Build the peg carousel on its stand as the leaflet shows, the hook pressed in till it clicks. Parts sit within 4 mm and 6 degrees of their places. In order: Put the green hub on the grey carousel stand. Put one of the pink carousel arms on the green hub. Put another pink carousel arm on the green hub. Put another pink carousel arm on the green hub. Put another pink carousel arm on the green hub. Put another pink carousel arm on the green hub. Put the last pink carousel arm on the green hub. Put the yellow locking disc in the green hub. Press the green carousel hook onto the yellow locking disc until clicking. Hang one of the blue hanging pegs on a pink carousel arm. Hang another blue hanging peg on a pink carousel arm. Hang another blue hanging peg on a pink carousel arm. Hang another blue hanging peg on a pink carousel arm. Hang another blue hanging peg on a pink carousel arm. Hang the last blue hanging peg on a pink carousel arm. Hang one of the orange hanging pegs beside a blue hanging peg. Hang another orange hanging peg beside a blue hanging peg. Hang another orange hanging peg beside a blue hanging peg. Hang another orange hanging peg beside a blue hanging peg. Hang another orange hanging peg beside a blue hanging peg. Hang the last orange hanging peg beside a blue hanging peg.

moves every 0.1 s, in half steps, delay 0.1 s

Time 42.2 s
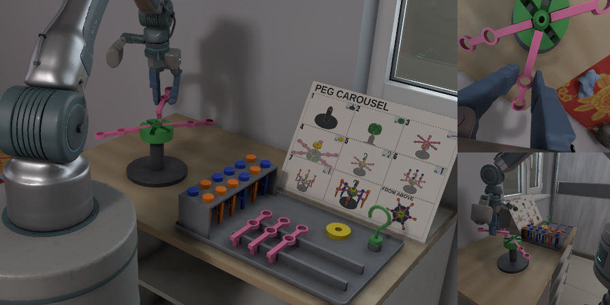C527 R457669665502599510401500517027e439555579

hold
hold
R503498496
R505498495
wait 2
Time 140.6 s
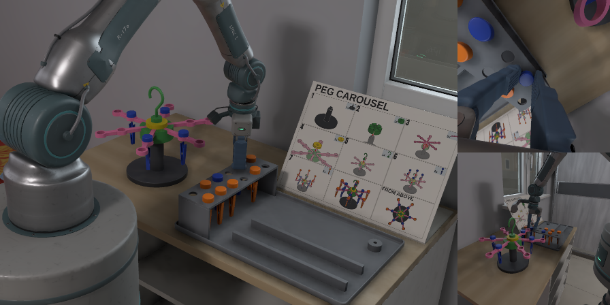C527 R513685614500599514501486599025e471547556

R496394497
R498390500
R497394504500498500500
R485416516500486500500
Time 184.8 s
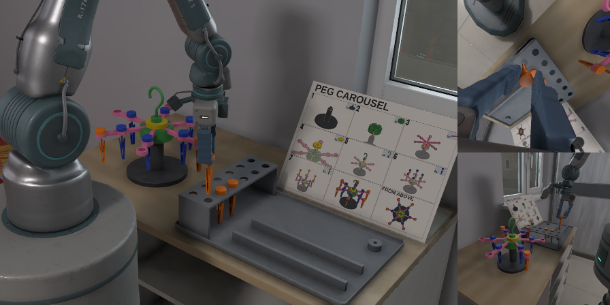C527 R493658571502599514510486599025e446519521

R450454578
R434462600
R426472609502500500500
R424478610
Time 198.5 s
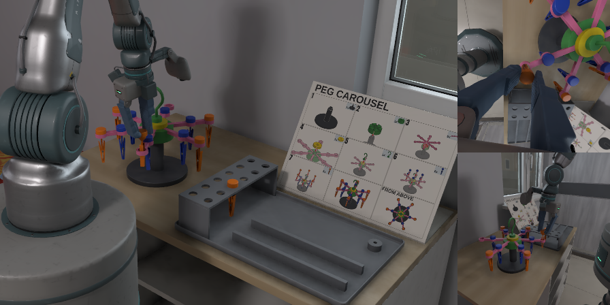C527 R454671608508599513571485569024e435528548

R499540496
R498518498
R498504498
hold
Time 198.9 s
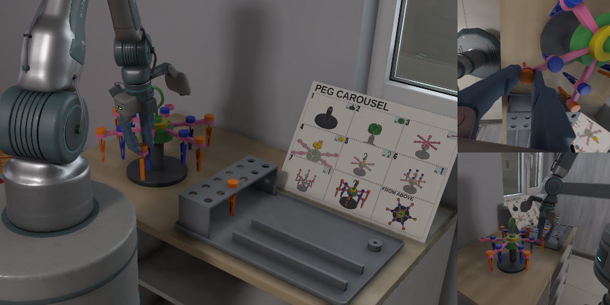C527 R454676608508599513571485569024e436530553

R500498498
R500498498500500500509
hold
hold
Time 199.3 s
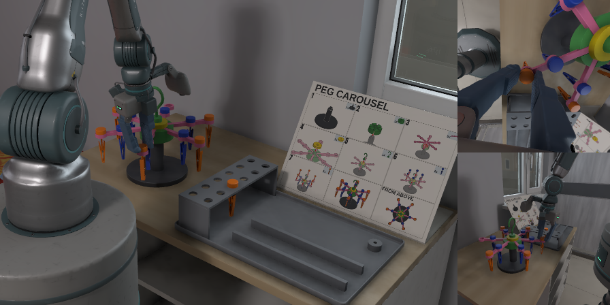C527 R454676608508599513571485569033e437530553

hold
R500492498
R502468500
R506444499500498500500
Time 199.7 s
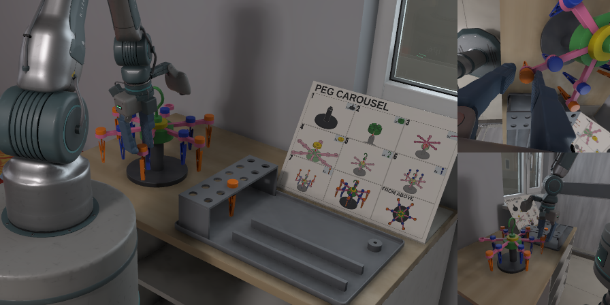C527 R454674608508599513571485569033e436529551

R522444492500494500500
R544462481500490500500
R574484470500484500500
R600500461498478500500
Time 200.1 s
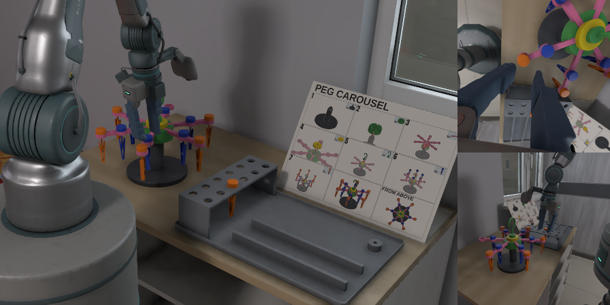C527 R463666605507599513566485574033e439525543

R614512455498476500500
R618518454498474498500
R618526454499472496500
R616532453498472498500
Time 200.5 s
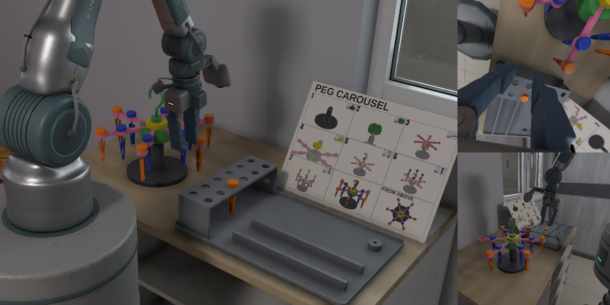C527 R488670596505599513550486585033e453528542

R609538456498474498500
R596542462498478498500
R566544473499484496500
R535540486
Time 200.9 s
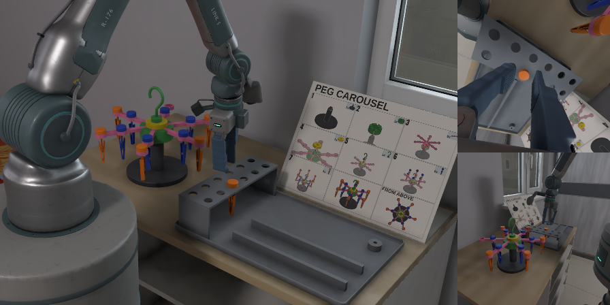C527 R508679588504599513536486592033e468536543

R511524494
R502506498
hold
hold
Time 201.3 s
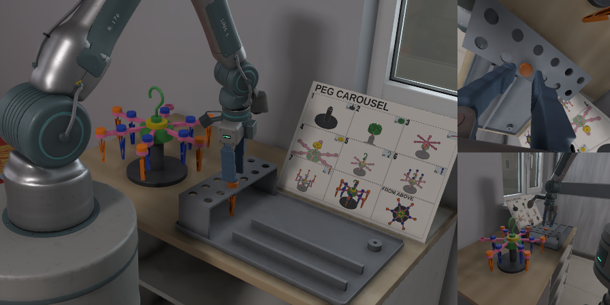C527 R510682588505599513535486593033e470538544

hold
hold
R496498499
R496498501
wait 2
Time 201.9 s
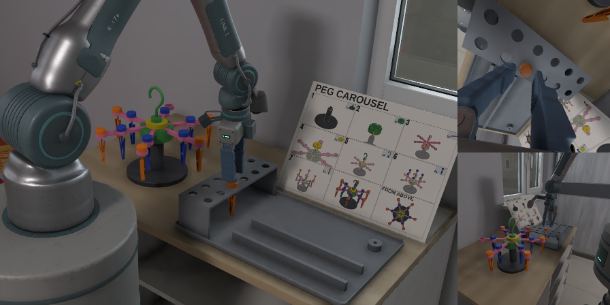C527 R510682588505599513535486593033e470538544

hold
R496510501
R496524501
R496532499
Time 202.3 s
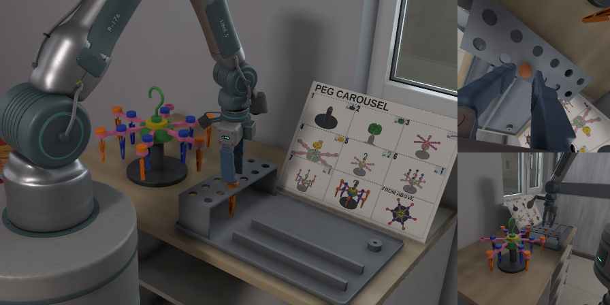C527 R510685588505599513535486593033e471539546

R496528497
R496514497
hold
R498498498
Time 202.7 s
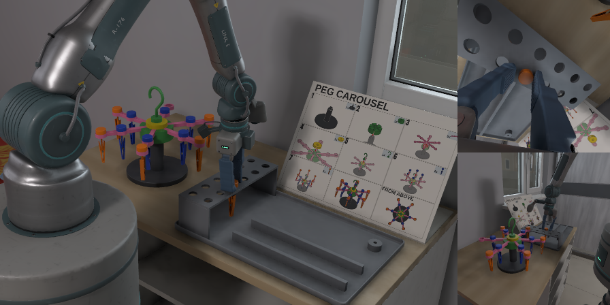C527 R510689588505599513535486593033e473542547

hold
R498498500500500500490
hold
hold
hold
